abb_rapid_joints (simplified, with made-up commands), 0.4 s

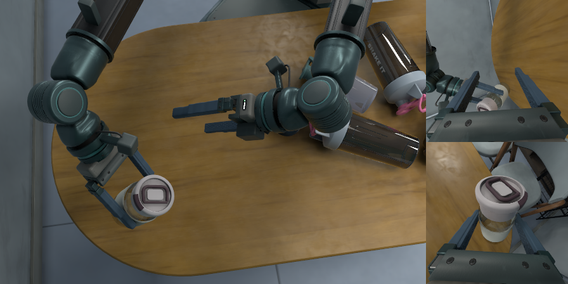R joints -16 231 213 35 -75 89, 889 204 136, 10 61 -79, 97 13 22, 73. L joints 19 98 118 55 -84 -168, 722 196 187, 37 -73 -58, -38 45 -81, 80. Torso joints 481. Camera 943 401 868, -28 -21 -93, -60 80 0
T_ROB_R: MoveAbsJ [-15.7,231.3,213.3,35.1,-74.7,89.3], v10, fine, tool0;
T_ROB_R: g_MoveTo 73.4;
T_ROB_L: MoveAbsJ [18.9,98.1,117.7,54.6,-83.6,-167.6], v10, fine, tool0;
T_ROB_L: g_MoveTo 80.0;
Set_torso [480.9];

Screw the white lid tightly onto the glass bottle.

T_ROB_R: MoveAbsJ [-19.0,233.7,216.3,46.9,-71.4,97.0], v300, fine, tool0;
T_ROB_R: g_MoveTo 63.4;
T_ROB_L: MoveAbsJ [19.1,95.3,114.9,54.9,-83.9,-167.6], v30, fine, tool0;
